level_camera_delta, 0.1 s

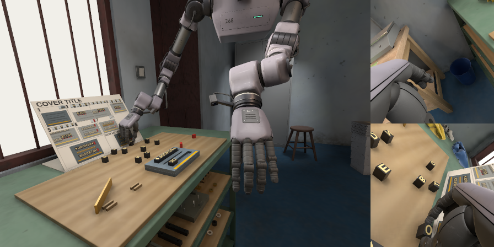R -291 255 850, -12 99 4, -52 -2 -86, 9, tips 15 29 124, 22 63 126, 5 43 74, -11 40 66, -27 38 59. L 111 187 352, 0 100 0, 24 0 97, 96, tips 15 12 123, 26 -105 124, 5 -106 125, -16 -106 122, -40 -102 103. Base. Camera 292, -1 21 98, 100 5 0

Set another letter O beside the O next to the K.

R500500500500500500496t500503500i500498500m500500500r500500500l500500500 L500500500 B500500500
